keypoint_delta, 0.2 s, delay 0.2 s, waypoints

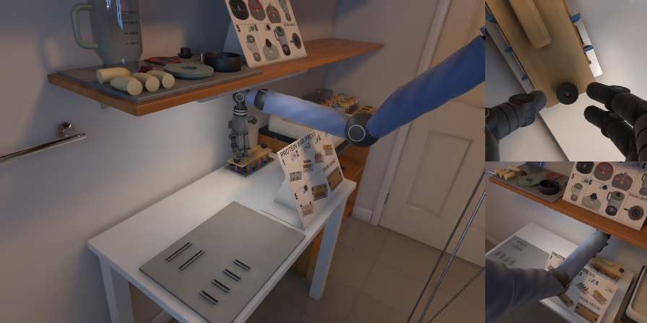R 17 625 1301, 0 100 0, 40 0 -92, 44, tips 0 -34 177, 15 33 178, -15 33 178. Base. Camera 732, 3 46 89, 100 -6 0

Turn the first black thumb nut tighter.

R498524500506500488494500512t500506498i500495498m500494498 B500500499
